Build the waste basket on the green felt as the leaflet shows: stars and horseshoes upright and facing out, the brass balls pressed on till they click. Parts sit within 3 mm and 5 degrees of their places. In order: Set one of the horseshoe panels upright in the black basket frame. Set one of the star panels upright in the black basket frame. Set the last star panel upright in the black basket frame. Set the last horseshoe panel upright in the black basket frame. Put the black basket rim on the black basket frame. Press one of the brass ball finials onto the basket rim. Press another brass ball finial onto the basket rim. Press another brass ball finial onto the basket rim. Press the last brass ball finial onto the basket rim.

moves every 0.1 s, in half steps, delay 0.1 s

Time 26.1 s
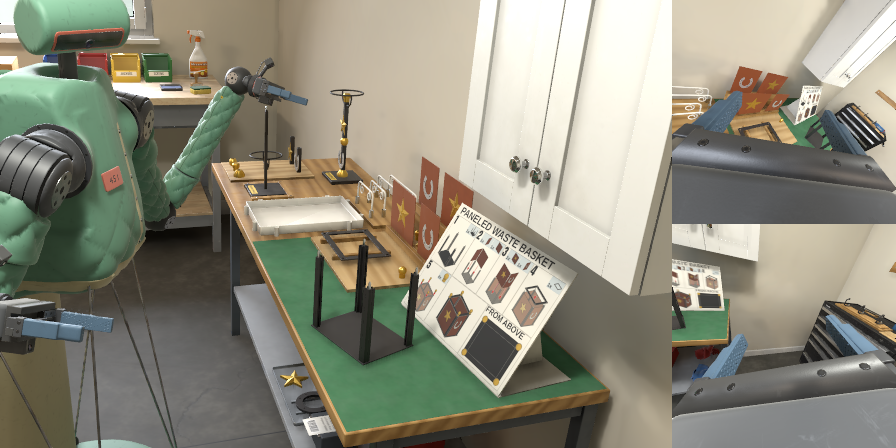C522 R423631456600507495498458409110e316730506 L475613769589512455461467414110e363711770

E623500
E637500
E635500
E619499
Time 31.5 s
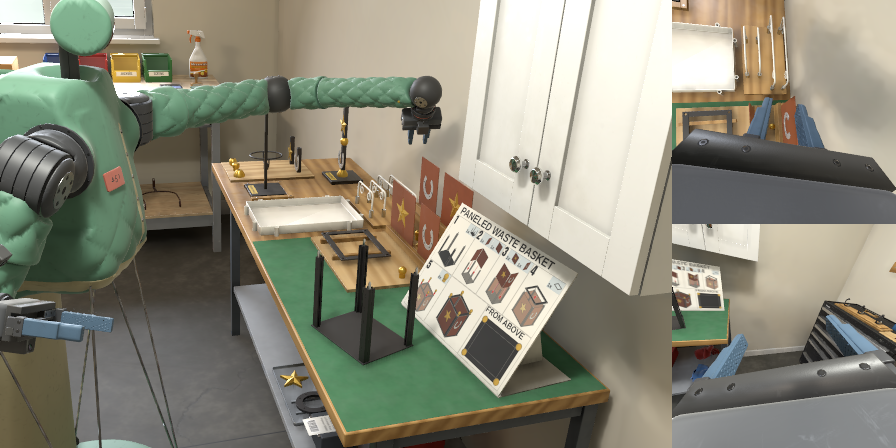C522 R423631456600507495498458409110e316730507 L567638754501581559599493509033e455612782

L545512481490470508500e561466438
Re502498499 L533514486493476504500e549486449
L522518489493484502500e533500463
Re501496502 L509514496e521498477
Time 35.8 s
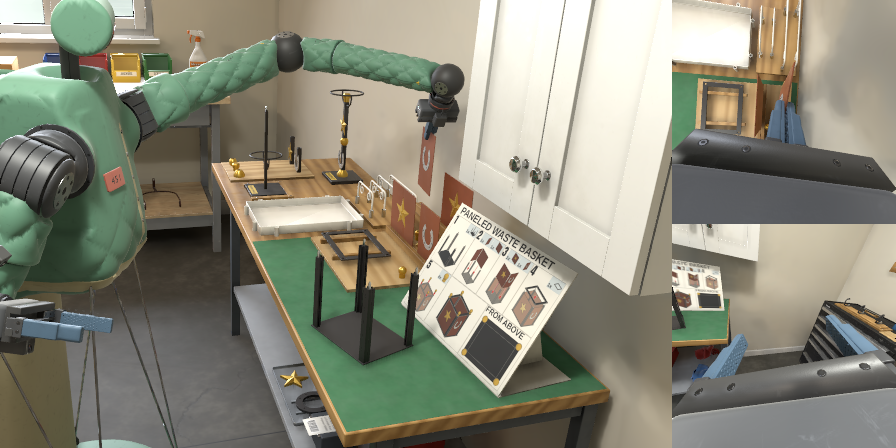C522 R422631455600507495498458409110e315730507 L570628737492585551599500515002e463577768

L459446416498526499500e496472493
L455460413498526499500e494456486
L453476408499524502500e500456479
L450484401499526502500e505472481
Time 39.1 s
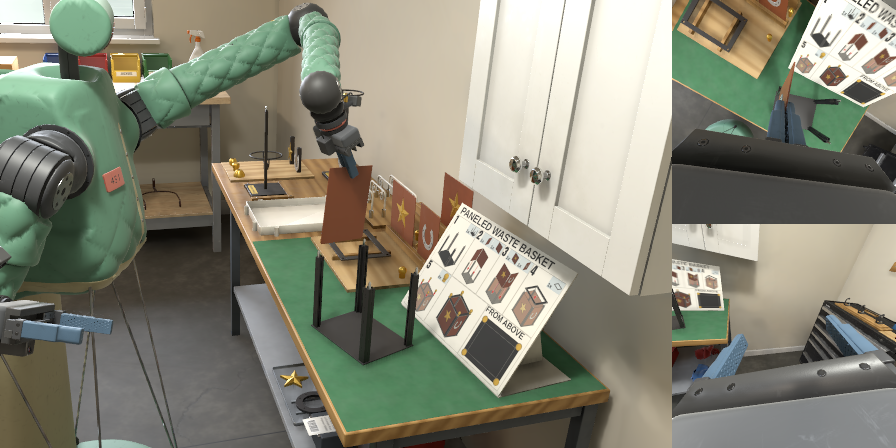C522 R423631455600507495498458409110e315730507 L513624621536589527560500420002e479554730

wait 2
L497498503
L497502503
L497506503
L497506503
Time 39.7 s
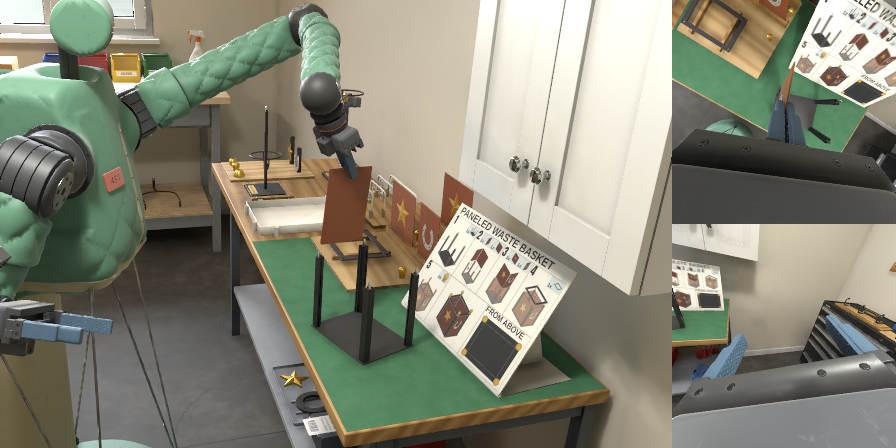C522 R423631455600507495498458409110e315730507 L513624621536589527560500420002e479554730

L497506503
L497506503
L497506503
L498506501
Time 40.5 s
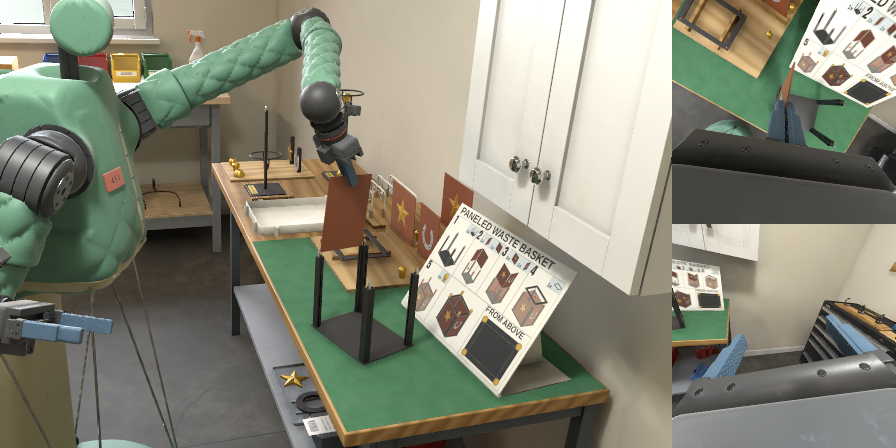C522 R423631455600507495498458409110e315730507 L513629621536589528560500420002e481557730

L501502504
L501502504501500498500
L497502503503500497500
L494502500504500495500
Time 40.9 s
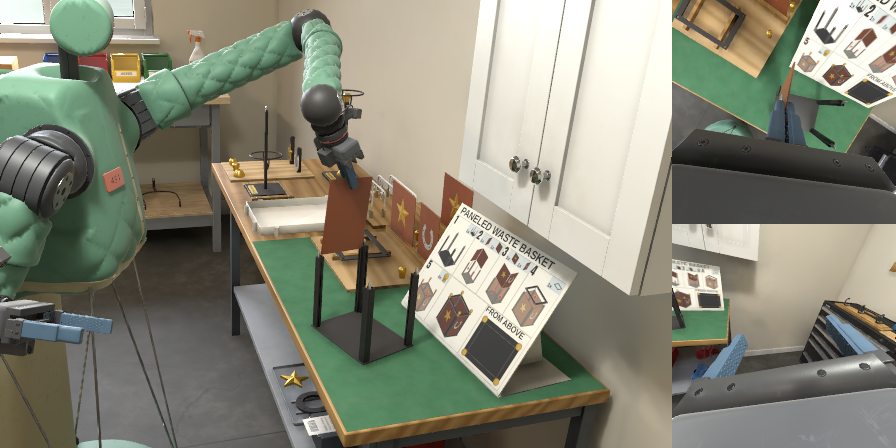C522 R422631455600507495498458409110e315730507 L514631622536589527560500420002e481558730

L492500498504500493500
L492500498506500493500
L492502498
L492504500504500495500e505496483
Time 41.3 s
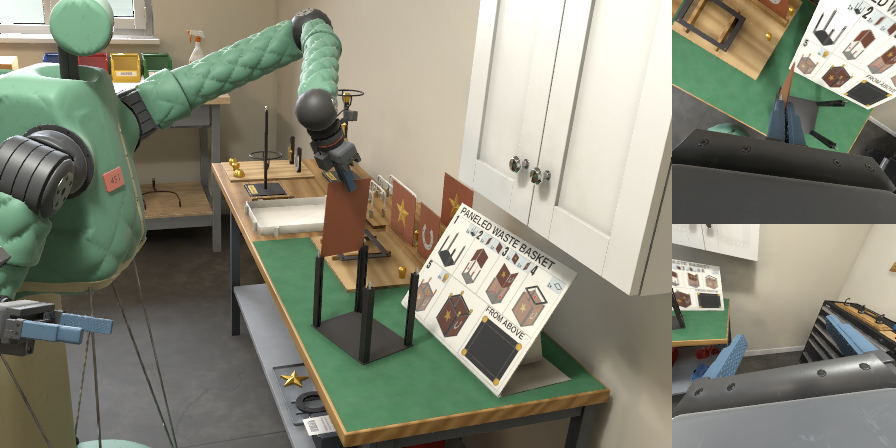C522 R422631455600507495498458409110e315730507 L513632621539587530560500420002e482557728

L492504500e503494482
L492502500503500497500
L492500498503500497500
L494500498
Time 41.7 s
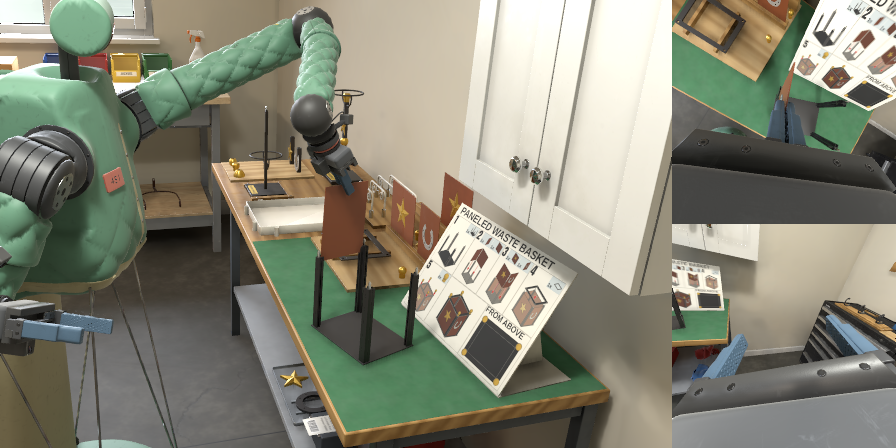C522 R423631455600507495498458409110e315730507 L512634620542585531560500420002e482556725

L496498501
hold
hold
L496506501
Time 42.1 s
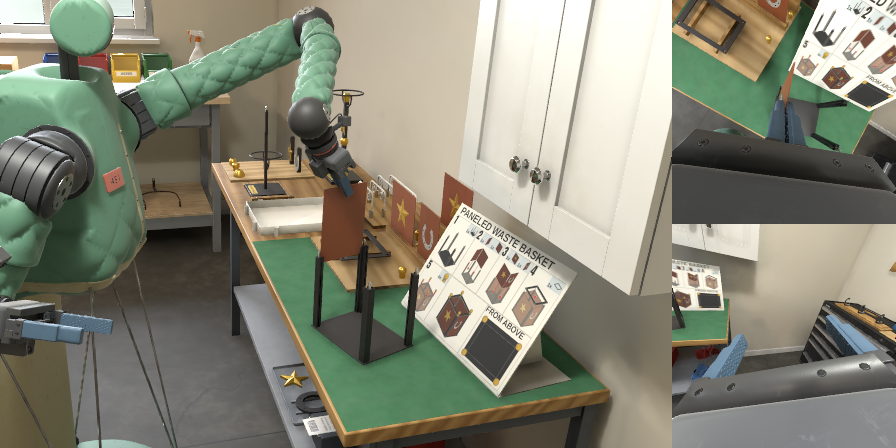C522 R423631455600507495498458409110e315730507 L511634620542585532560500420002e482555724

L496518501
L496540501
L496560501
L496578501500500500500e526542482
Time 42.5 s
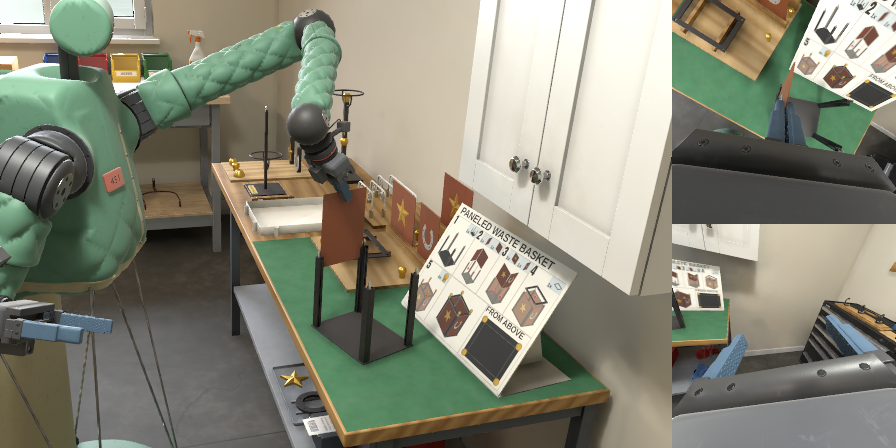C522 R422631455600507495498458409110e315730507 L511639620543585532560500420002e484558723

L496584501e527546478
L496586501e526550480
L498582501e524550482
L497574503e521546483
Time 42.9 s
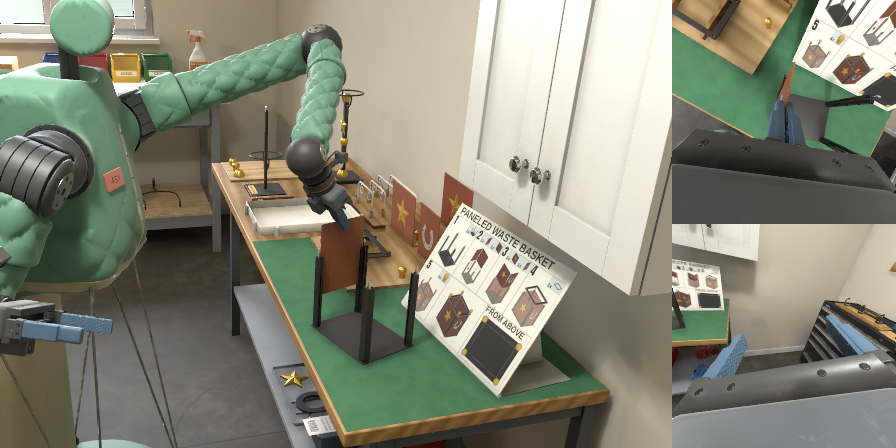C522 R423631455600507495498458409110e315730507 L511657619543584532560500420002e489567720

L495564503e519542484
L495548503e514534485
L497530503e509524488
L497514503e506514493
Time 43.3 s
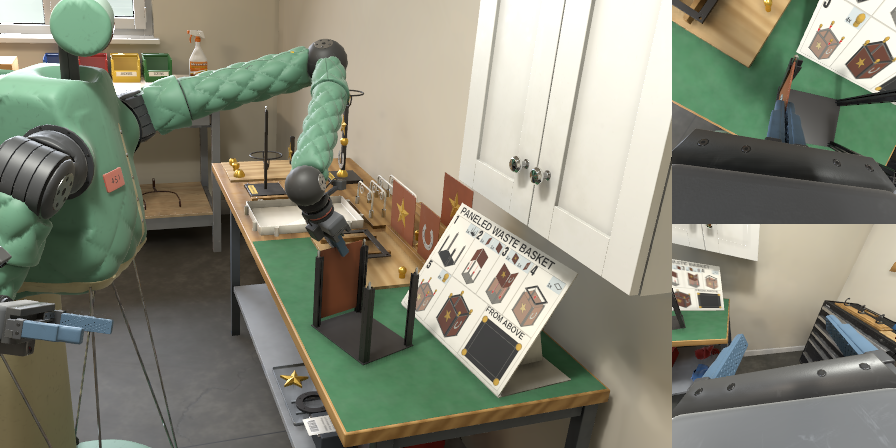C522 R423631455600507495498458409110e315730507 L511672619543585532560500420002e493576718

L498506501
hold
hold
hold
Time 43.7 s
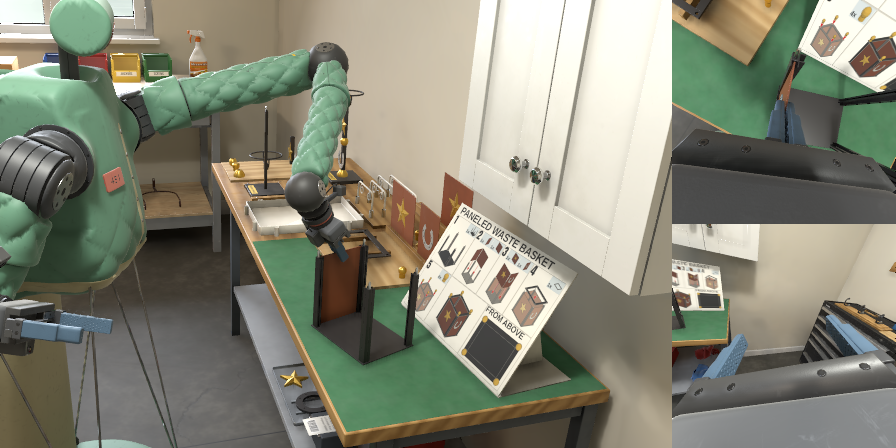C522 R422631455600507495498458409110e315730507 L511675619543585532560500420002e493577717

L498496501
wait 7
L498498501500500500531
hold
hold
hold
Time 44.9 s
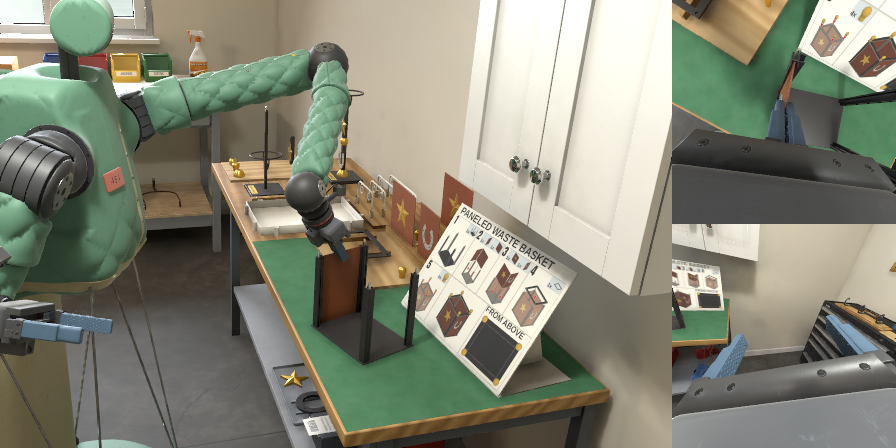C522 R422631455600507495498458409110e315730507 L511675619543585532560500420005e493577717

hold
hold
L499494504
L499486504
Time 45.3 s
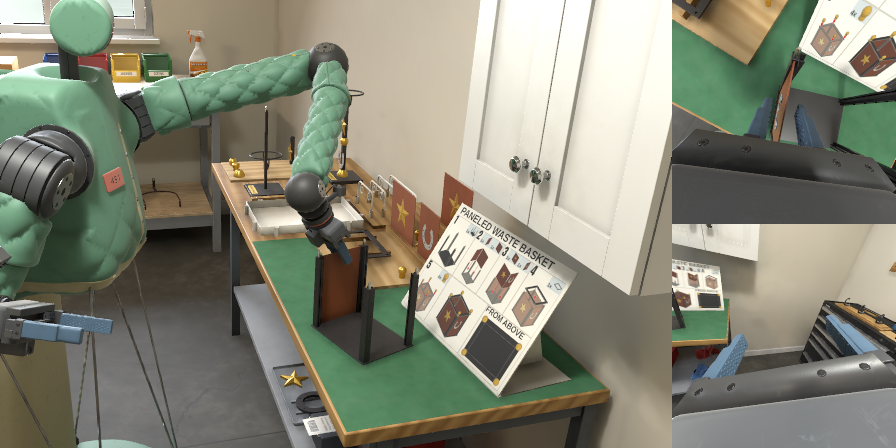C522 R423631455600507495498458409110e315730507 L511675619542585532560500420033e493577717

L498474506
L501458513500496500500
L506442524500492500500
L515436544500486500500e477470539
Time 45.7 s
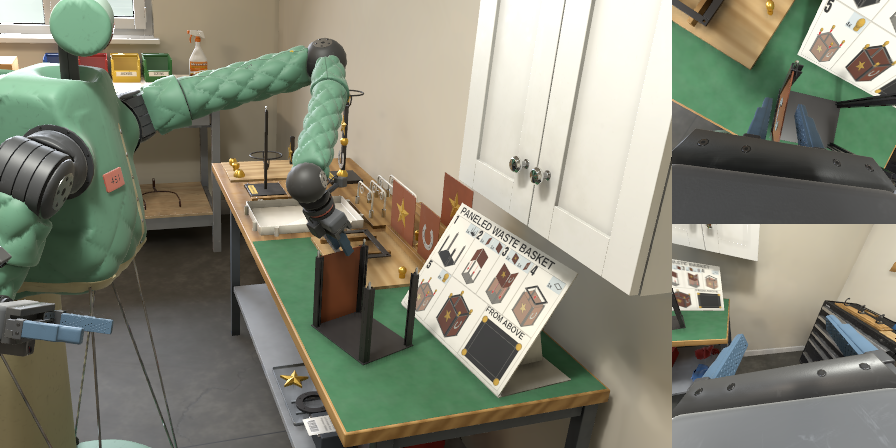C522 R423631455600507495498458409110e315730507 L511668621542585533562500421033e492575719

L524438565500480500500e471472552
L530444581500476500500e467478561
L533452590500472500500e466486563
L536464597500470500500e465496565
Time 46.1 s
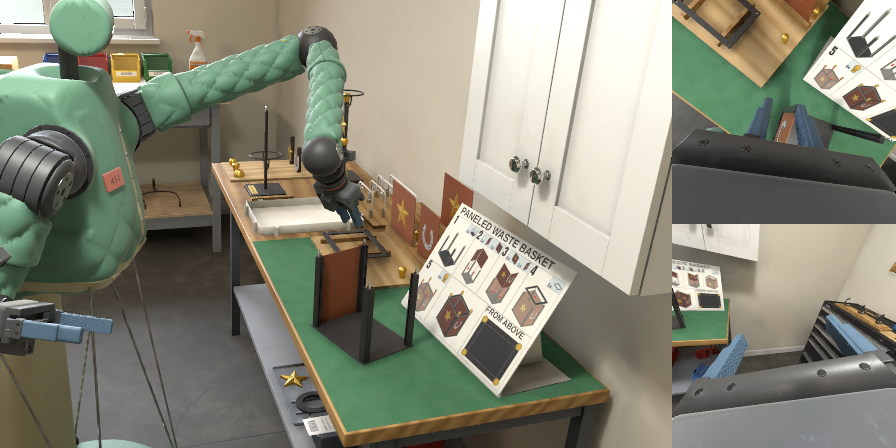C522 R422631455600507495498458409110e315730507 L517656635536585539573500431033e485568730

L537472599500470500500e466500565
L537484599500472500500
L537492599501470498500
L538498602501470498500
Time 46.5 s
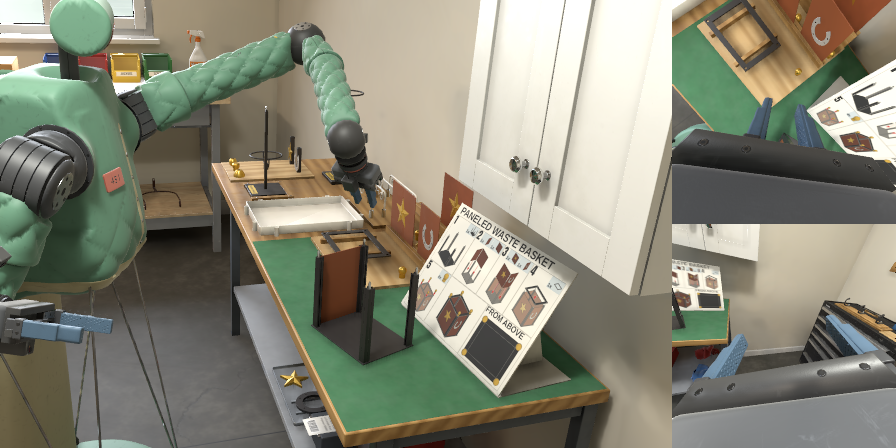C522 R422631455600507495498458409110e315730507 L525651656527585545586500449033e477568745

L538500602500470500500e472516548
L536502601500472500500e473514545
L536504601501472498500e474516543
L536506601501470498500e477520537
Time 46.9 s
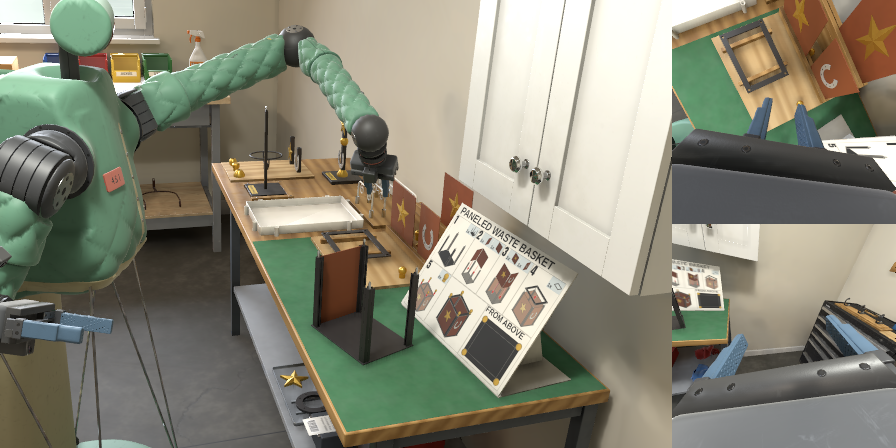C522 R423631455600507495498458409110e315730507 L534652677516585550595500469033e470571757

L537506599500470500500e481520530
L536506601500470500500e482520528
L537506599500472500500e485520525
L537506599500472500500e488520522
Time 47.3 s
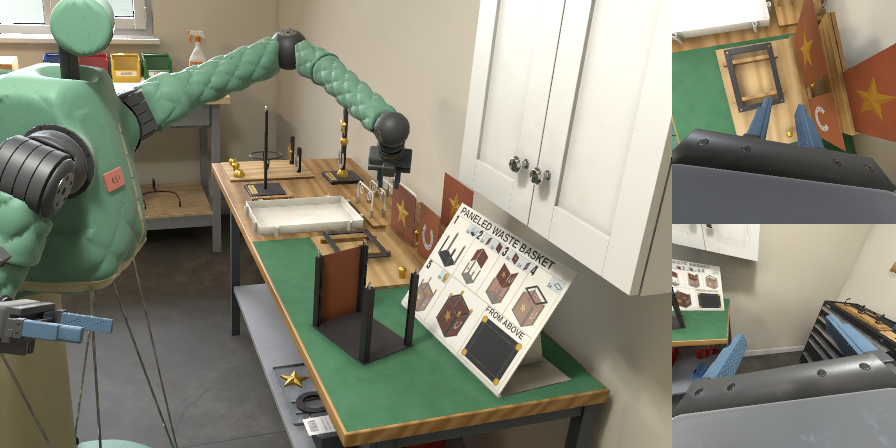C522 R423631455600507495498458409110e315730507 L542654699505585552600500491033e465575766

L538506597500472500500e491518516
L537506599502470499500e492518514
L536506597502470499500e498518508
L535508593501472498500e500520506
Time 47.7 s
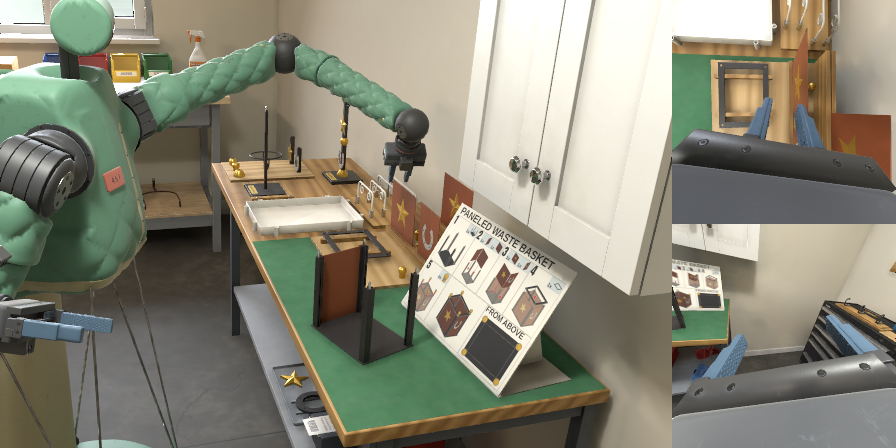C522 R423631455600507495498458409110e315730507 L550656720493585552599500513033e461579771

L532510581500476500500e504516501
L522514562500482500500
L516514542501488498500
L507512521501494498500
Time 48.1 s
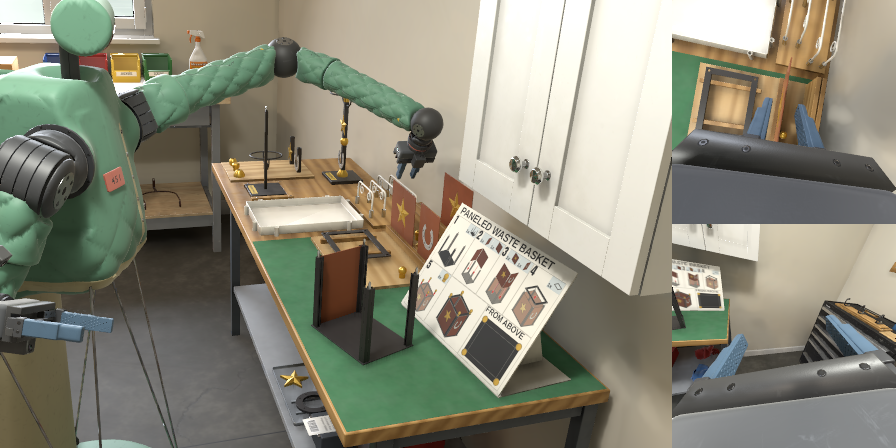C522 R423631455600507495498458409110e315730507 L557660736485585550596501529033e460582773

L500508506
L498502499
hold
hold
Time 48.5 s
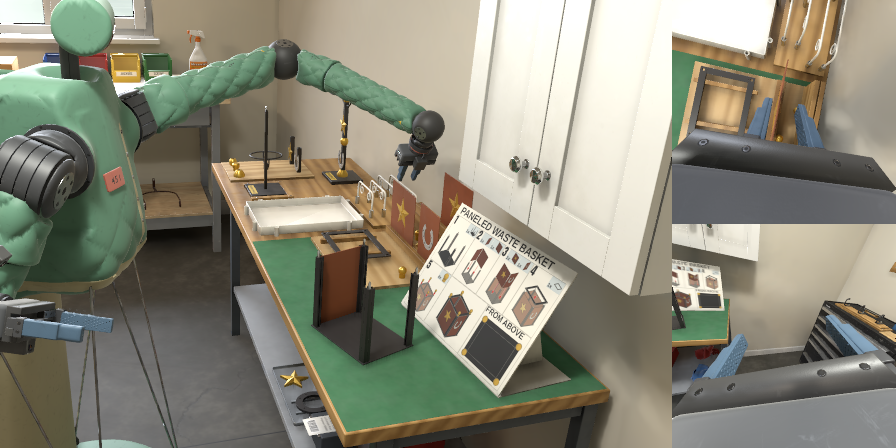C522 R423631455600507495498458409110e315730507 L558662738484585550595500530033e460584773

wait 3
L497496497
L497496495
hold
hold
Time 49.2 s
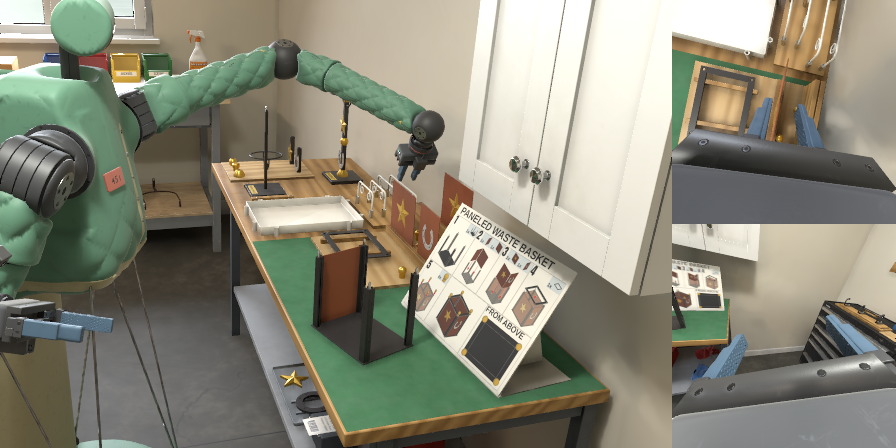C522 R423631455600507495498458409110e315730507 L558661737484585550595500530033e460584773

hold
L498510499
L496528499
L496546499
L498552499
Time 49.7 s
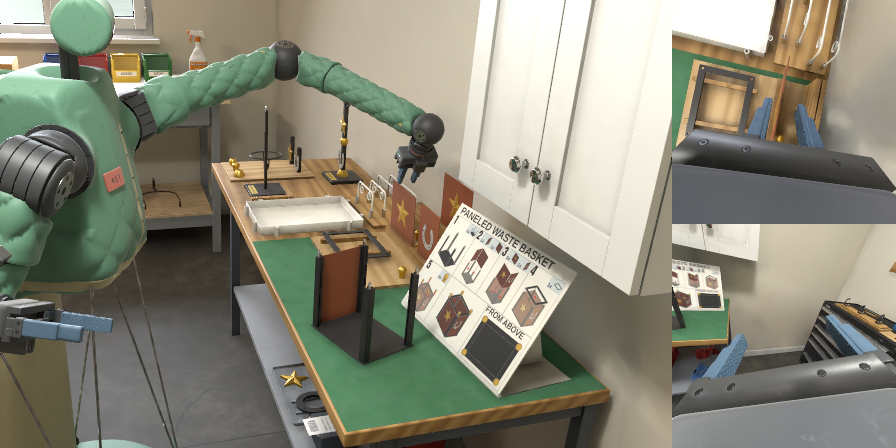C522 R422631455600507495498458409110e315730507 L557664737484585550595500530033e461585773

L498542499
L498522499
L498506499
hold
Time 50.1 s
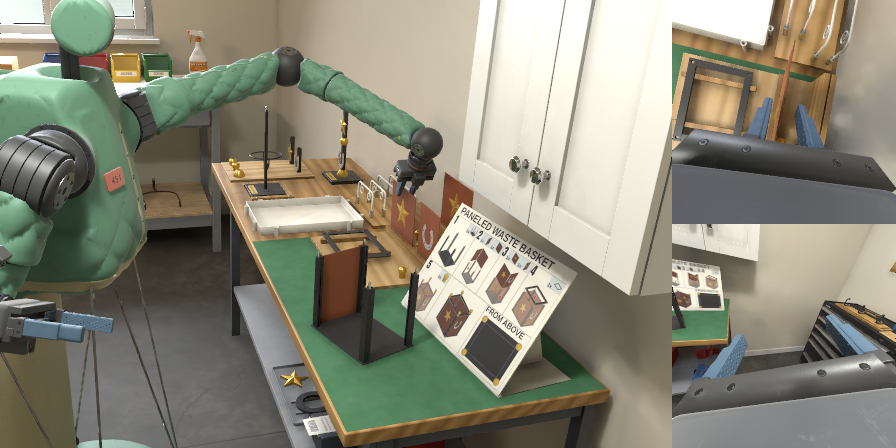C522 R423631455600507495498458409110e315730507 L558674737484585550595500530033e462589772

hold
hold
L499496498500500500467
hold
hold
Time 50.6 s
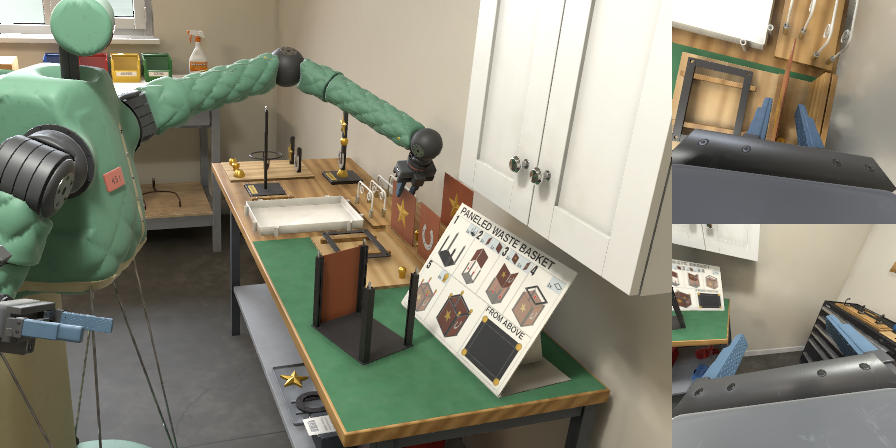C522 R423631455600507495498458409110e315730507 L558674737484585550595500530033e463589772

hold
hold
L496486501
L496472499e504486493
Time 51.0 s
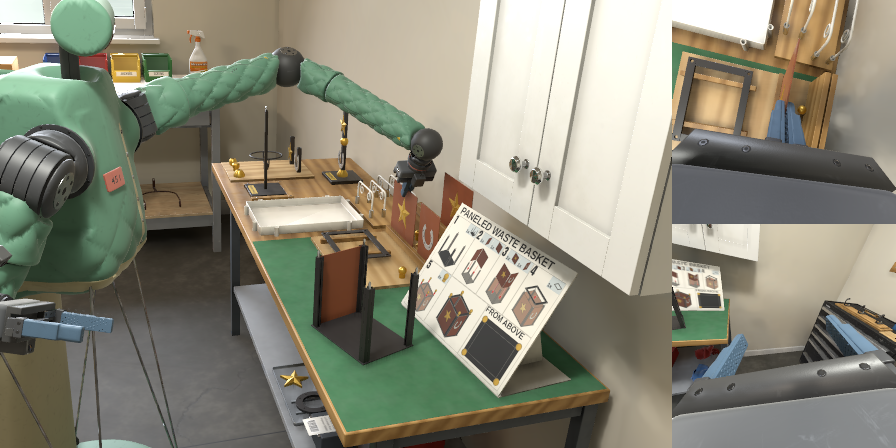C522 R423631455600507495498458409110e315730507 L558674737484585550595500530002e463589772

L497446497
L496426491500504500500
L493418481500512500500
L490426470500518500500
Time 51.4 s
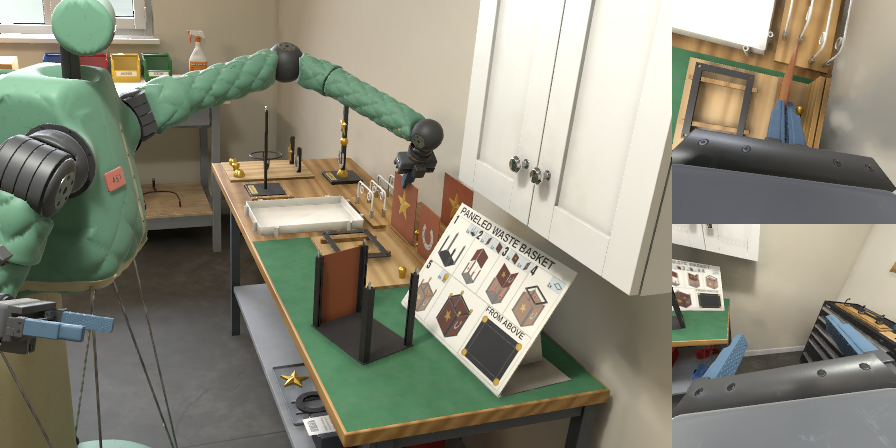C522 R423631456600507495498458409110e315730507 L557665737485585550596500529002e461585773

L486440459500526500500
L482456452500532500500
L482462445500536500500e497478495
L480464445500538500500e497478495
